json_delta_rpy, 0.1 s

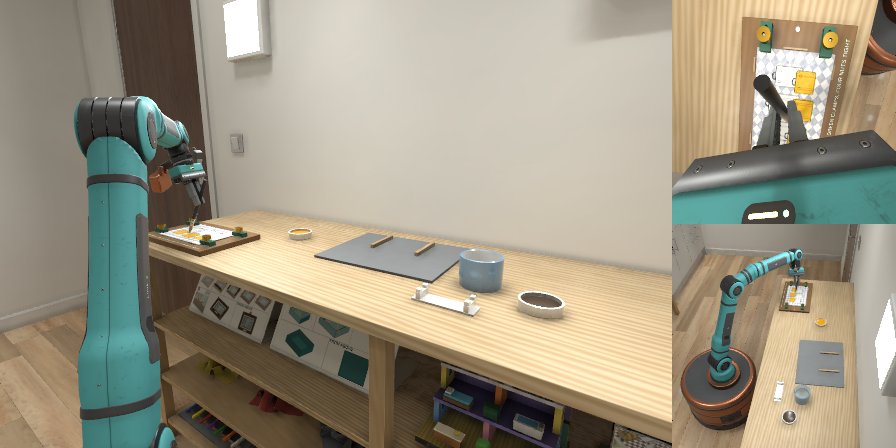R 416 642 971, 19 -29 -94, -83 -55 0, 11. Base. Camera 36 -621 1180, 58 78 -23, 80 -60 -2

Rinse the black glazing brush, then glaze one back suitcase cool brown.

{"arm": {"position": {"x": 3.2, "y": 1.3, "z": 0.3}, "grip": 0.00}}
